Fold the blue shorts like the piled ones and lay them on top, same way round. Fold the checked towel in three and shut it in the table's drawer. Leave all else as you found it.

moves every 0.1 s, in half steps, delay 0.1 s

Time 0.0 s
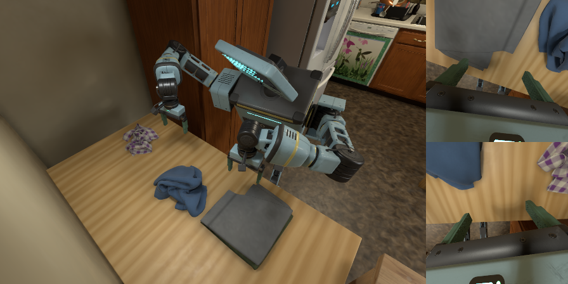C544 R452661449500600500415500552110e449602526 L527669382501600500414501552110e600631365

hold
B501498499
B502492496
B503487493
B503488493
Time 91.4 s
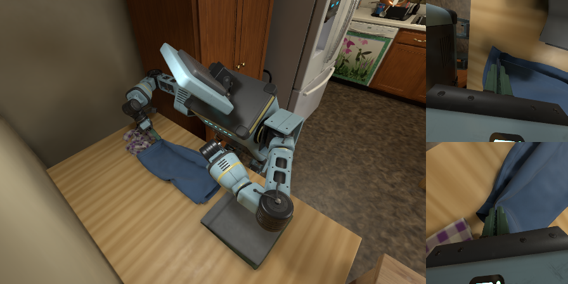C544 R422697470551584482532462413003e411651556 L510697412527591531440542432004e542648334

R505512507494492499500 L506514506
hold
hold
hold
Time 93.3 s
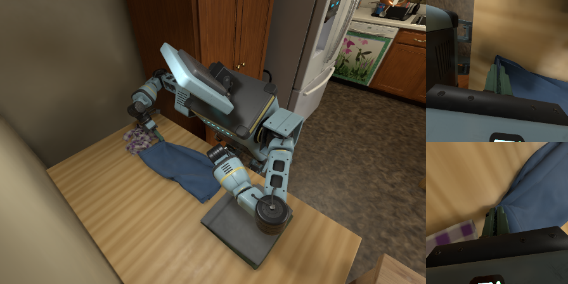C544 R424705476552583478546452426003e417654562 L517706418529590533441544432004e541655334

R497500501500500500500
hold
R497500501500500500534 L501500498500502500538
hold
hold
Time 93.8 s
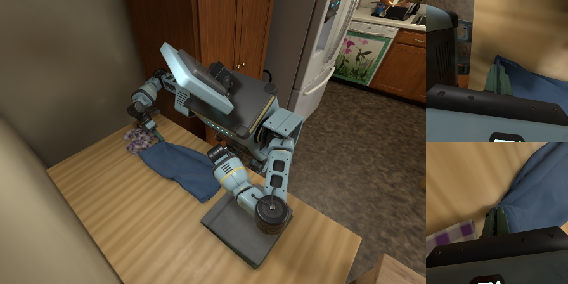C544 R423705476552582478546451426007e417654562 L517706418529590533441544433007e541655334

hold
hold
hold
hold
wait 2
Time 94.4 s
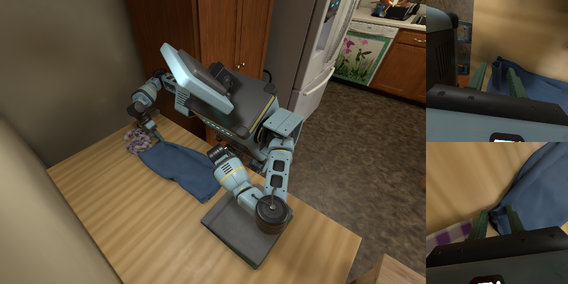C544 R423705476552583478546451426037e417654562 L517706418529590533441544433042e541655334

hold
R494480506500500500540 L498480499500498500535
R488458510 L496458495
R484444509502502501500 L493446492500502500500
R483442507505506503500 L489442490499504502500
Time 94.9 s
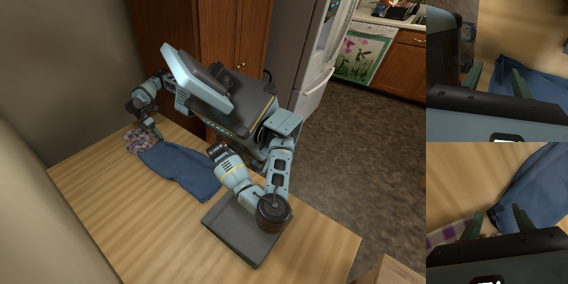C544 R421699477552583478546452426068e418654562 L517699417529590533441544432063e541652334

R487452502510516503500 L486448488497508505500
R492462498512522504500 L483456484495514509500e494462503
R493466496513524505500 L482462483496518512500e496466503
R494468494516526504500 L480464483496518512500e496474503
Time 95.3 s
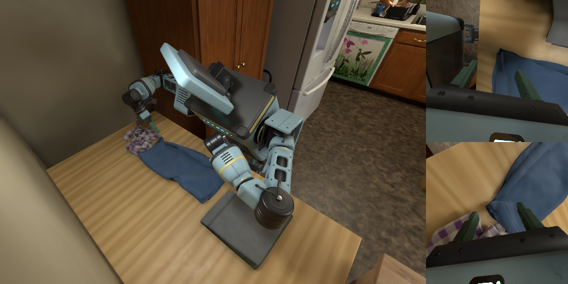C544 R419688478546586478538459417077e418654562 L513688414527592529433539436077e541644334

R494472494516526504500 L476468481497516510500e494476506
R494474494515526506500 L473470479495516509500
R493476496513526505500 L471472478494518511500
R493478496513526505500 L469472477496518512500
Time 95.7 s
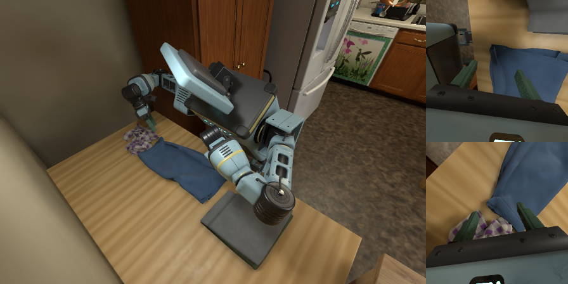C544 R418682477538590480521470407077e415652560 L508681409523595523423532445077e540638335

R493480496515526506500 L466476475496516512500
R492482494516526504500 L464480474494516511500
R492486494516524504500 L462482473494518511500
R491488495515524506500 L459484474496518512500
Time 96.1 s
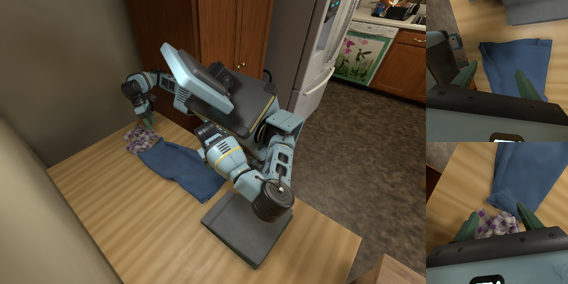C544 R416678476531594484502482402077e413650558 L500676404517597517414523455077e539636335

R492490494513526505500 L456488472496516512500
R492494494513526505500 L457492470494516511500
R493498496512520504500 L462496473495514509500
R495500497508514502500 L472498481496510507500
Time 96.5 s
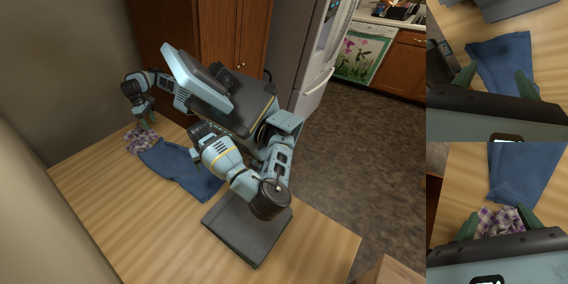C544 R414676475525596488484492402077e409648554 L491674397511599512407515466077e537636336

L486500493
R500500500502502501500
L500500500
hold
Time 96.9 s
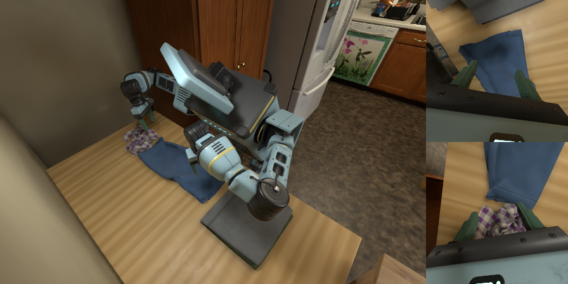C544 R414676474523597490479495402077e408647553 L488674396509599510406512468077e536636337

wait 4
R499500502500502500500
hold
R497500501500504500500
R497500501
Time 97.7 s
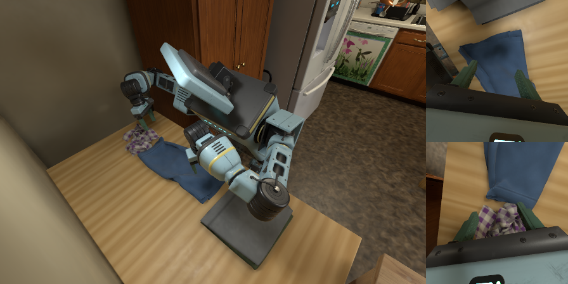C544 R414676475523597490479495402077e409647553 L488674396509599510406512468077e536636336

R499500502499504497500
R498500504499504497500
R496500503501506498500
R497502501500506500500
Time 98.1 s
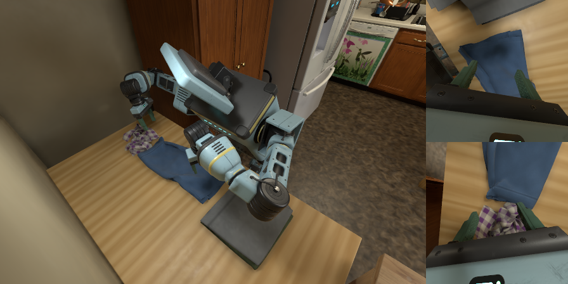C544 R413676475524596489476495403077e409647554 L488674396509599510406512468077e536636336

R499502502498506499500e502510501
R499502502499506497500 Le503494499
R496500503499506497500
R497502501499506497500
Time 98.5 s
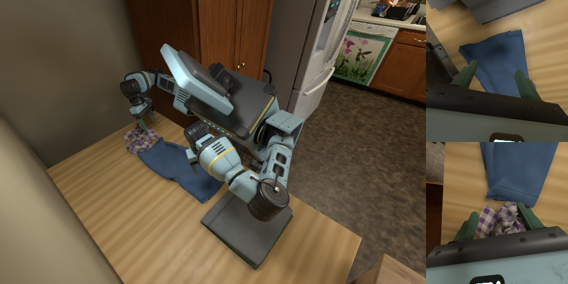C544 R413676475525596487471495404077e410648555 L489674396510599510406512468077e536636336

R498504499499506497500
R498502499499506497500
R498502499499508497500 L500500500
R498502499499508497500
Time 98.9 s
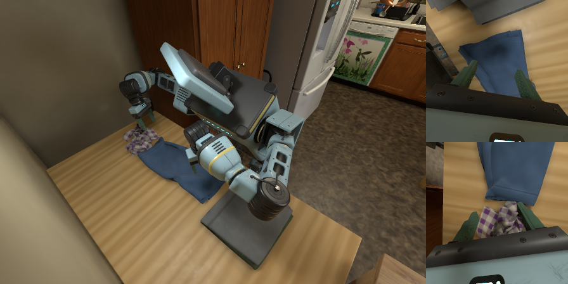C544 R412677475526595485466495406077e411649556 L488674396509599510406512468077e536635337

R499502497497506496500
R500504496498506495500
R500504496498506495500
R501502494498506495500
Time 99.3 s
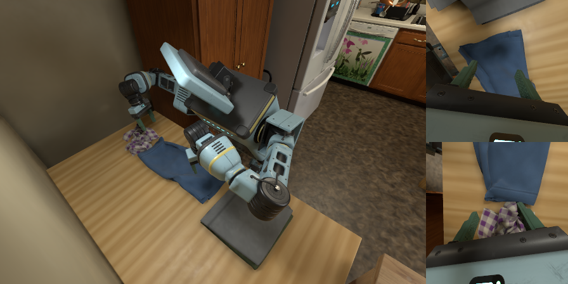C544 R412677475528594483461495408077e411649556 L488674396509599510406512468077e536635337

R502502492498506495500
R503504490
R502504488499504497500
R503502486498504495500
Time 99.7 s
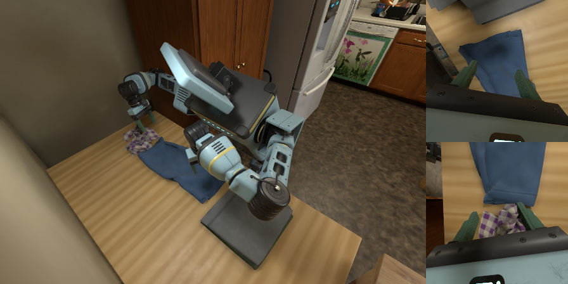C544 R412678473531593481458495410077e411649556 L488674396509599510406512468077e536635337

R503502486498502495500
R503502486498502495500
R504500484
R505500482499502497500e489500487
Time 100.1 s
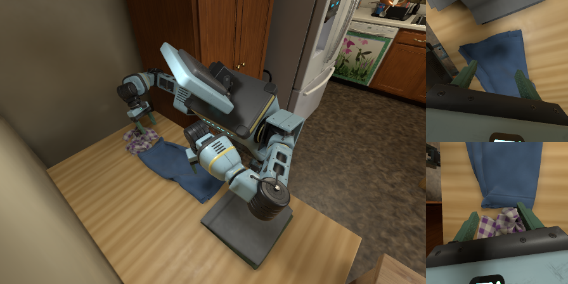C544 R413679470534592479455496411077e409648554 L488674396509599510406512468077e536635337

R506500480499500497500e487496486
R506498480502500496500e487488482
R506498480
R506498480501498498500
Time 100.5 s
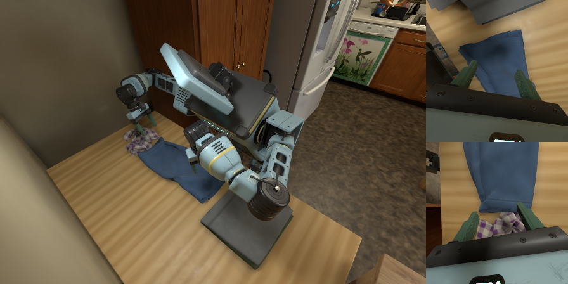C544 R414678466536591479455498411077e407647551 L488673396509599510406512468077e536635337

R507496479501498498500
R507496479503498499500
R506496480504498502500e485648460
R506494480504498502500e480516469 Le503500499
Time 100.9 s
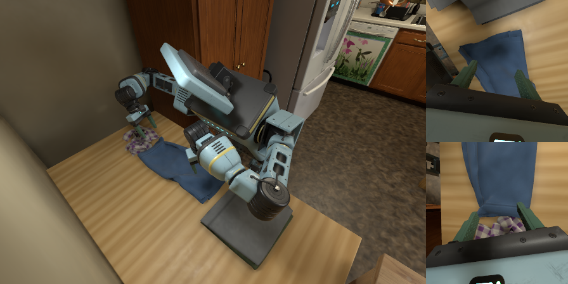C544 R416678461537591481456499410077e404644547 L488674396509599510406512468077e536635337

R507480479503498504500e462650410
R507484474504498505500
R508498477504500505500
R503492481504498505500
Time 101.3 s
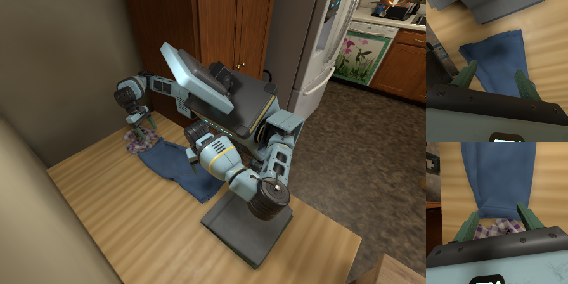C544 R417676457535592485457502410077e399647540 L489674396509599510406512468077e536635337

R503492486506498506500
R503492486506500506500
R502492488506500506500
R501492489507500508500
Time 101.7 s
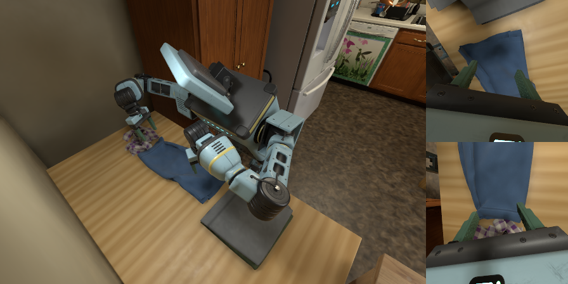C544 R418675454531594489458504409077e396646533 L488674396509599510406512468077e536635337

R501490489507500508500
R500490491507500508500e483544455
R497492492507500508500e485538460
R496496495508502506500e492506473
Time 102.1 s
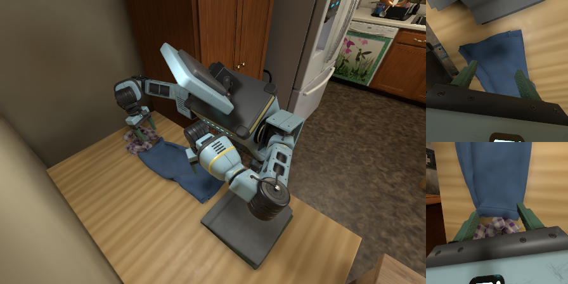C544 R418672451525597494458505410077e393648526 L489674396509599510406512468077e536635337

R496492495507502508500e496474486
R497490496507502508500e497470489
R497490496505504507500e497476492
R496492498505504507500e499476493 Le502500501
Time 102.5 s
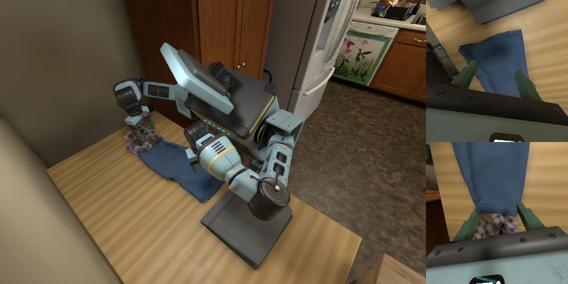C544 R417671450520598499456508411077e392646521 L489674396509599510406512468077e536635337

R496492500505502507500
R496492500504502509500
R494494499505504507500
R493492501505504507500e504468500 Le501500498
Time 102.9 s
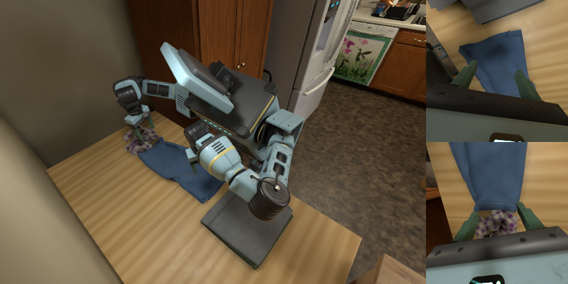C544 R416669450514599502453508412077e392642519 L488674396509599510406512468077e536635337

R495494502503502506500e506462506
R496492503502502505500
R497494501503502504500
R496496500503504504500e502486496
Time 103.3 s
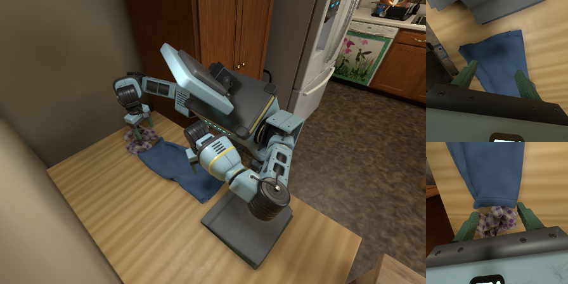C544 R415667450509599505451508413077e392637519 L489674396509599510406512468077e536635337

R496496500503502504500e502486501
R497496501503502504500e501490498
R499498502e500496500
Re501496503
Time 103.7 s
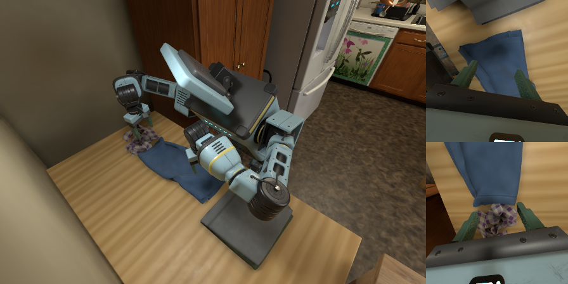C544 R414666451506600507449509414077e392634519 L489674396509599510406512468077e536635337

hold
hold
hold
R498500499
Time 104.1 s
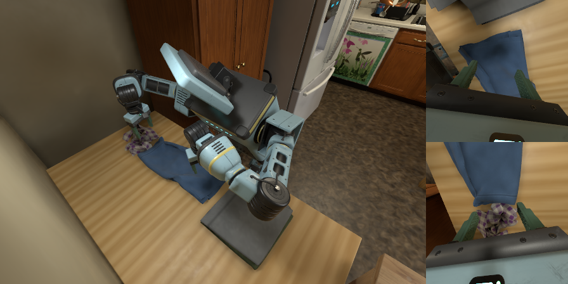C544 R414666451506600507449509415077e393634519 L488674396509599510406512468077e536635337

hold
R500500500 L498500495
L489498478499506502500
L480496460497510505500
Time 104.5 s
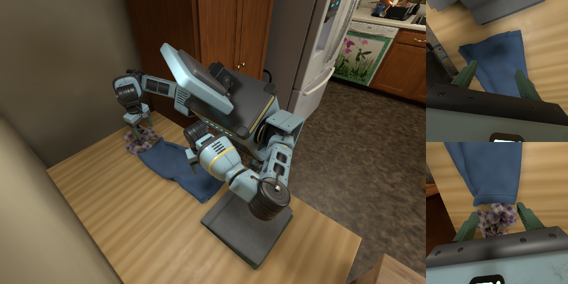C544 R414666451506600507449509415077e393634519 L488674395509599510406512469077e536635336

L472492442494514508500e518490496
L465492429491518509500e522478496
L462490426493518510500e522482496
L463490424493518510500
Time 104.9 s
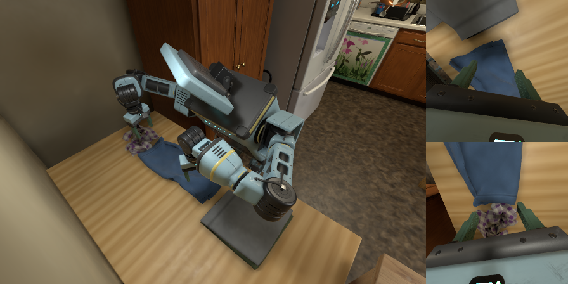C544 R414666451506600507449509415077e393634519 L482672381504600505402505480077e540634335

L463490424491518509500
L461490425491518509500
L461490425491518509500
L462492426491518509500
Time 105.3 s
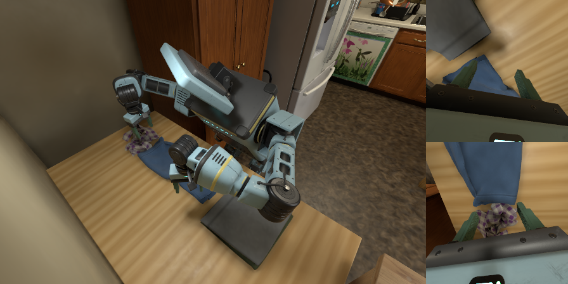C544 R414666451506600507449509415077e393633519 L473670364498600499400498493077e542634335

L462490426493518510500
L462490426493518510500
L462490426490520511500e499492502
L464492431491518509500
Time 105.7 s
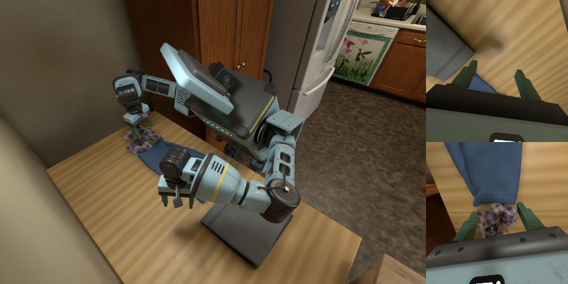C544 R414666451506600507449509415077e393633519 L465668348491599494401492508077e542635335

L473492445494514508500
L480494465494510506500
L490498481
hold
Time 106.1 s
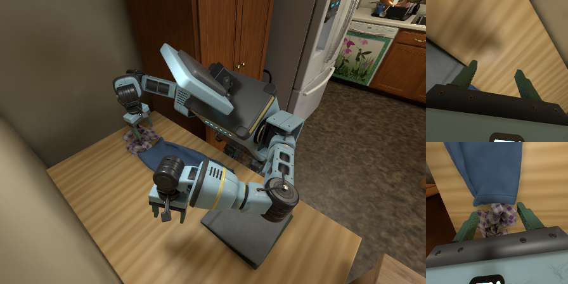C544 R414666451506600507449509415077e393634519 L460666337486599490402488518077e541634335

hold
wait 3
R499500502
R498498504499502502500
R495496504
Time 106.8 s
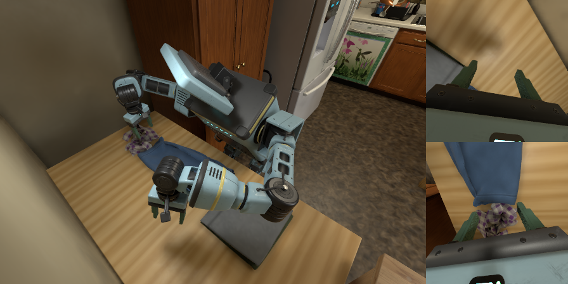C544 R414666451506600507449509415077e393634519 L460666337486598490402488518077e541634335

R494496503500504500500
R493496505500504500500e504490509
R491494509499504502500e507486513
R489492512499506502500e507492517
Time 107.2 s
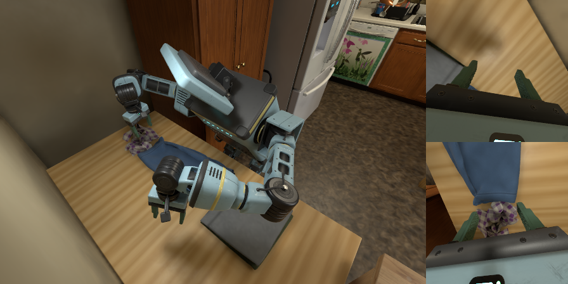C544 R413665452506600506446508416077e393633520 L460666337486598490402488518077e541634335

R488492514499508502500e506498519
R486490513499508502500e507494517
R485490515499508502500e508492523
R484488517497510501500e510492523
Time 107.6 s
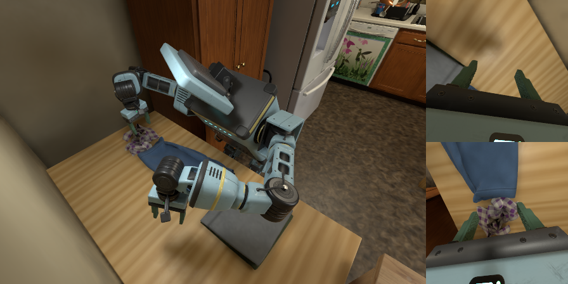C544 R410664454505600505442507419077e395631524 L460666337486598490402488518077e541634335

R483488518497512501500e511494526
R483488520497512501500e512496529
R482488522496512498500e514496530
R481486524496512498500e512502529
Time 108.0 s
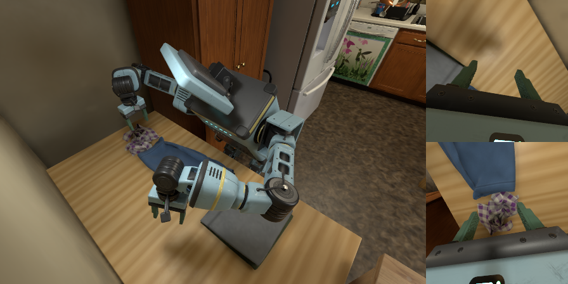C544 R406661458505600503435505424077e397630530 L460667337486598490402488518077e541634335

R482488525494512499500e514504533
R484490526494514499500e516504533
R484488526493514496500e516506533
R484490526491514495500e516512533
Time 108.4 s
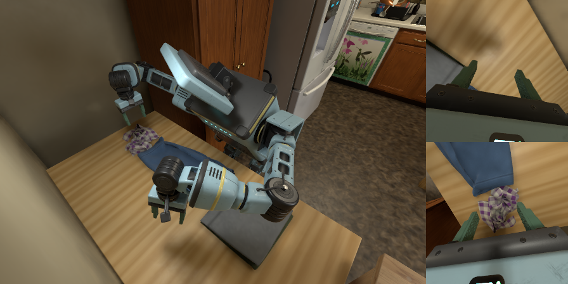C544 R402658464506600498428503430077e400631537 L460667337486598490402488518077e541634335

R484492526491514495500e515514531
R486494527492512494500e515518531
R487494525490512493500e515522528
R489496521488512493500e514526525
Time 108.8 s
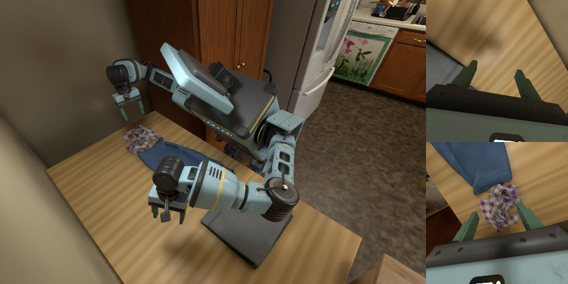C544 R399656470510599490422502438077e404634544 L460667337486598490402488518077e541634335

R490498519487510491500e514530525
R492500516485510490500e511536522
R493500512485508490500e510538519
R493502510483506489500e509538514
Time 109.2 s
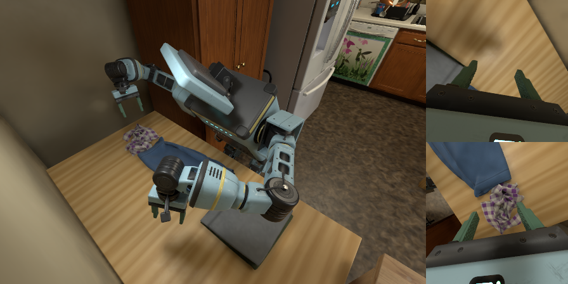C544 R397656474515597479417501445077e406641550 L460666337486598490402487518077e541634335

R495504504484504487500
R498504499484504487500
R498504495481502488500
R499504488481498488500e491558486 Le501500498
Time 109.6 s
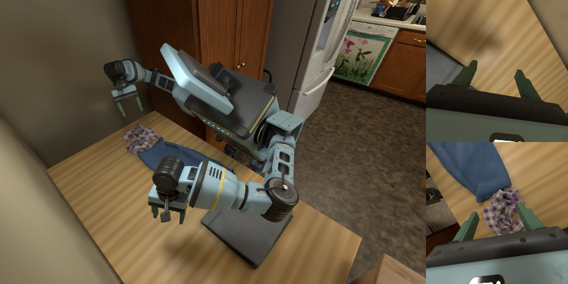C544 R396656475523591467415503447077e408648553 L460666337486598490402488518077e541634335

R502502483482496486500e484564474
R506498472479492484500e480568465
R510500460477488483500e476564456
R511498454478486486500e474560450 L500502500
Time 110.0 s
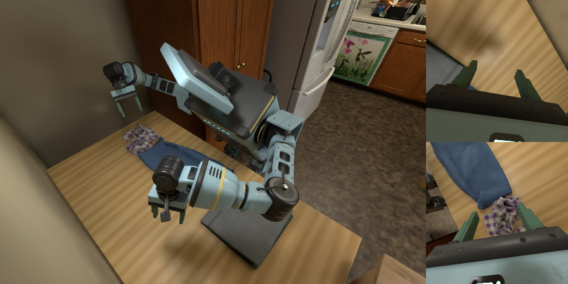C544 R396657473531585457416503446077e407657551 L460666337485598490402487518077e541633335

R512494456481486488500e479542455
R514490460483486489500e481532458
R516486457484486492500e480526453
R519484451486484493500e478522448
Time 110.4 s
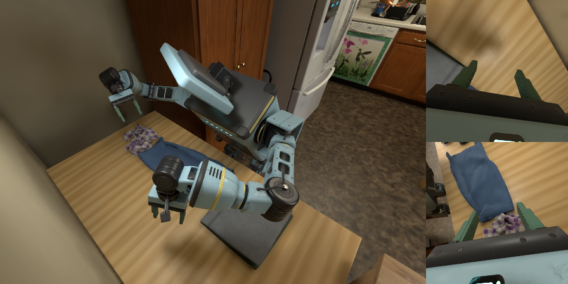C544 R399656464544574449422503437077e402667541 L460666337486598490402488518077e541633335

R520488445490484493500e476516442
R521496439497486494500
R525502432503488495500
R528506429505490496500e479500432
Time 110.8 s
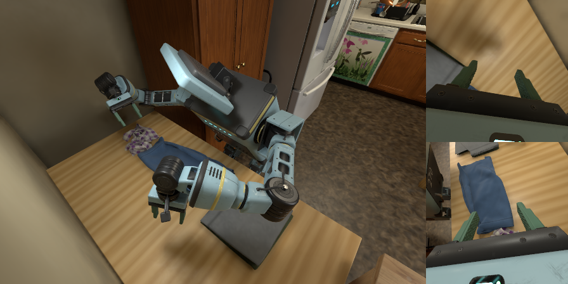C544 R403653452554568450431502428077e397671528 L460666337486598490402488518077e541633335

R533504429506490497500e480490435
R536502431509490500500e481484433
R539500435510490503500e483476430
R540498437511490506500e486472436
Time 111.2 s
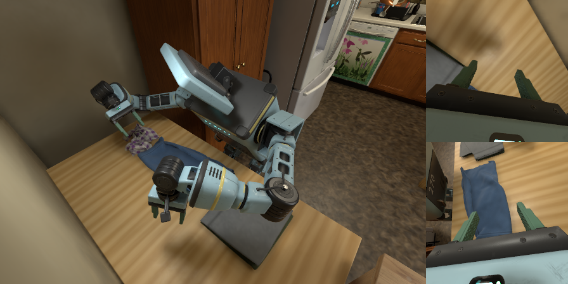C544 R410654436559570459437508423077e393670512 L460667337486598490402488518077e541633335

R541498440511490508500e489468435
R543498444512490511500e492466435
R543500448513492514500e494460438
R540500453513494514500e497454446
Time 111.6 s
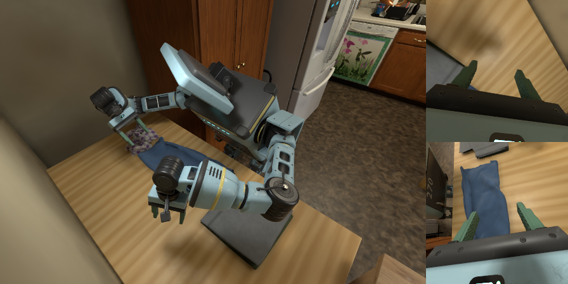C544 R419654423558576471443512419077e390662497 L460666337486598490402488518077e541633335

R539500457512494515500e500454448
R534502461511496517500e503452452
R532502465510498519500e505450455
R529502470510498519500e507448461
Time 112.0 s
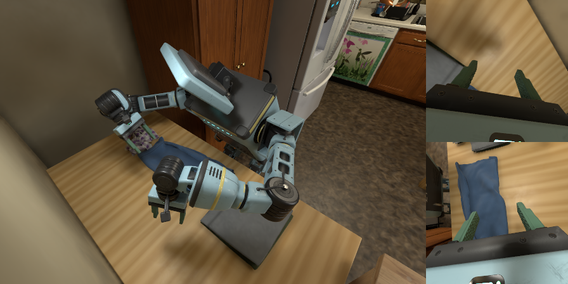C544 R428654413549585481445513418077e390652485 L460666337486598490402488518077e541633335

R526504473510498519500e510450460
R519504476509500521500e512450465
R517504480509500521500e513450471 Le500500500
R514502482508502520500e514452473 Le500500500
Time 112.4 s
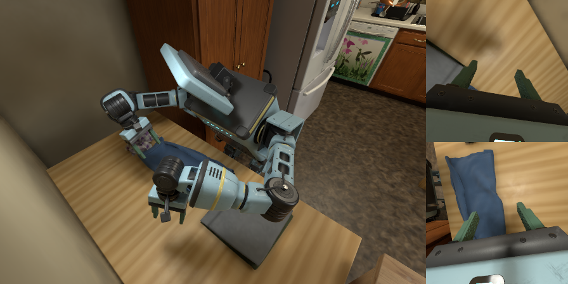C544 R434655407535593489444512418077e392641477 L460666337486598490402488518077e541633335

R511504483508502520500e515456476
R507504486508502520500e515458481
R504502488507504517500e515464481
R503502490505504516500e515464485
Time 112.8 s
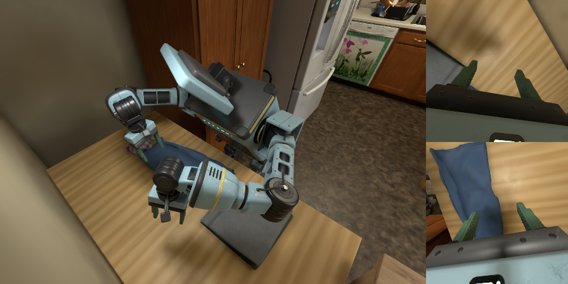C544 R436656404520598495441508419077e396631472 L460667337486598490402488518077e541634335

R500502491503502515500e515468485
R499500493504502514500e512474490
R499500493502504513500
R498502495503502511500e511478492
